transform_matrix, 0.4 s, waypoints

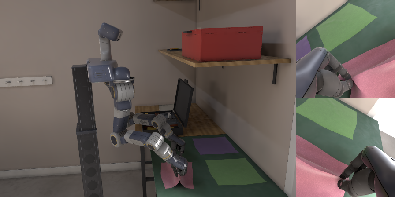R 314 -384 59, 6 16 -99, 93 -37 0, 0, tips 15 35 125, 17 49 125, 6 44 68, -10 42 60, -22 40 54. L 381 -214 56, -6 -15 -99, -93 36 1, 0, tips 15 -38 125, 17 -52 126, 6 -45 63, -10 -43 56, -22 -42 51. Base. Camera -85 -1339 721, 25 94 -25, 96 -26 -4
right matrix: 0.360 0.931 0.059 0.314 0.918 -0.365 0.156 -0.384 0.167 -0.002 -0.986 0.059; gripper: 0.000; thumb: 0.015 0.035 0.125; index: 0.017 0.049 0.125; middle: 0.006 0.044 0.068; ring: -0.010 0.042 0.060; little: -0.022 0.040 0.054
left matrix: -0.354 -0.933 -0.065 0.381 -0.921 0.359 -0.152 -0.214 0.165 0.006 -0.986 0.056; gripper: 0.000; thumb: 0.015 -0.038 0.125; index: 0.017 -0.052 0.126; middle: 0.006 -0.045 0.063; ring: -0.010 -0.043 0.056; little: -0.022 -0.042 0.051
base: 0.000 0.000 0.000

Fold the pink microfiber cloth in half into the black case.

right matrix: 0.374 0.926 0.060 0.314 0.912 -0.379 0.156 -0.384 0.167 -0.004 -0.986 0.061; thumb: 0.015 0.044 0.123; index: 0.018 0.043 0.123; ring: -0.010 0.041 0.059; little: -0.021 0.040 0.054
left matrix: -0.369 -0.927 -0.067 0.381 -0.914 0.375 -0.153 -0.215 0.167 0.005 -0.986 0.058; thumb: 0.016 -0.049 0.122; index: 0.019 -0.040 0.121; ring: -0.010 -0.042 0.056; little: -0.021 -0.042 0.051
